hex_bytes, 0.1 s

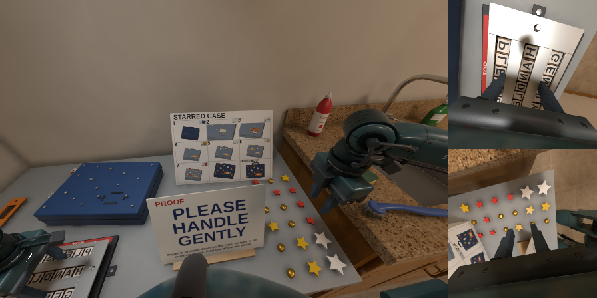R 244 353 230, 0 100 0, 15 0 -99, 35. L -439 497 113, 0 100 0, 15 0 -99, 67. Base. Camera 547, 0 62 78, 100 0 0

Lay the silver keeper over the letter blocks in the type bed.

800800800800800800AF47FE7FD8058008008004C0800800800
